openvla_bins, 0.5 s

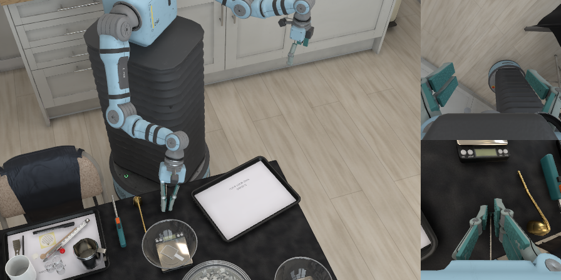R -148 222 1738, -17 95 28, -97 -11 -20, 11. L 331 -331 1962, 0 65 76, -46 68 -57, 120. Camera 1490, 0 -65 -76

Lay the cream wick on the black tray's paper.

128 124 123 128 128 128 17 128 128 128 128 128 128 255
